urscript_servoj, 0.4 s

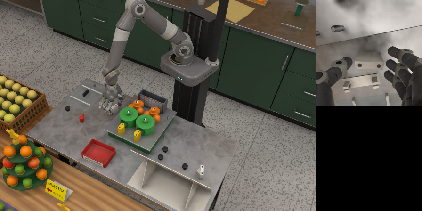R joints 38 40 21 118 -39 31 -3, 497 -155 57, 0 0 -100, 100 2 0, 73, tips 0 -49 176, 30 47 178, 0 48 178, -30 47 178. Torso joints 811. Base. Camera 1384 1008 1572, -52 -46 -72, -69 72 4
servoj([0.6604, 0.6999, 0.3686, 2.0637, -0.6778, 0.5462, -0.0441])
rq_move(132)
set_thumb([0.000, -0.049, 0.176])
set_index([0.030, 0.047, 0.178])
set_middle([0.000, 0.048, 0.178])
set_ring([-0.030, 0.047, 0.178])
set_torso([0.811])
set_base([0.000, 0.000, 0.0000])

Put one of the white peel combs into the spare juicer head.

servoj([0.6571, 0.7030, 0.3635, 2.0654, -0.6812, 0.5356, -0.0362])
rq_move(131)
set_thumb([0.000, -0.050, 0.176])
set_middle([0.000, 0.048, 0.179])
set_ring([-0.030, 0.048, 0.178])
set_base([0.000, 0.000, -0.0004])
